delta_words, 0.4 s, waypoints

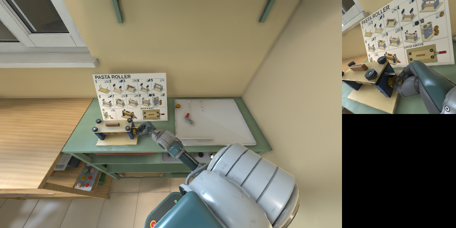R -192 577 349, -84 54 0, 0 0 100, 0, tips 15 36 125, 16 56 125, 6 44 74, -10 41 66, -21 39 60. Base. Head -39 50. Camera 619, 0 77 64, 100 0 0

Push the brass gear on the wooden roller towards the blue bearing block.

R left 24 down 14 near 2 tipaway 0t500500500i499503501m500500500l501500500 B499499497
